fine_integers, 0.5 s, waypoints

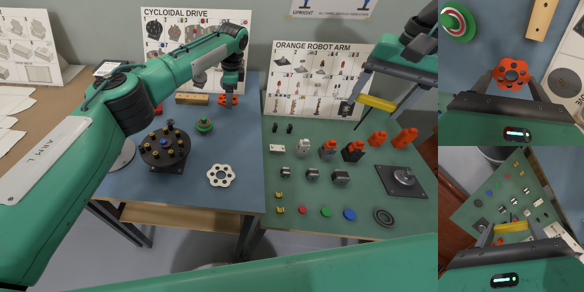R 408 -376 237, 1 1 -100, 67 74 1, 71. L 718 -131 53, 1 0 -100, 98 -19 0, 81. Base. Camera 131 -13 493, 63 -8 -77, -14 -99 0
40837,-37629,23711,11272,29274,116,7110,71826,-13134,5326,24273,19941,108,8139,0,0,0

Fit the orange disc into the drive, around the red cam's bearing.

40830,-37593,23734,11271,29273,114,6111,67575,-8973,9959,24334,19807,17,7140,2,4,4
